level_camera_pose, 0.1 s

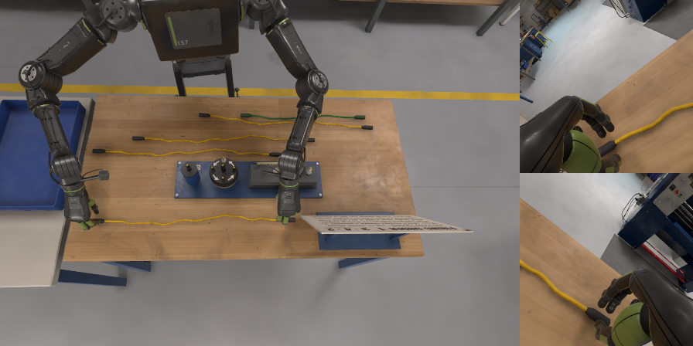R -509 1065 252, 1 100 0, 3 0 -100, 17, tips 16 32 123, 23 64 124, 6 64 124, -10 41 65, -21 39 58. L 133 1049 274, 1 100 -1, -3 1 100, 30, tips 15 -24 124, 24 -69 125, 6 -69 125, -10 -40 66, -22 -39 59. Base. Camera 1111, 5 93 37, 100 -6 0
R373766313501600500503500400017t500500500i500500500m500500500r500500500l500500500 L533762318501600499497501600030t500500500i500500500m500500500r500500500l500500500 B500500500

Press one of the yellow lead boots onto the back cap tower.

R373770311501600500503500400019t499494502i500503501m500503501r500500501l500500501 Li500501500
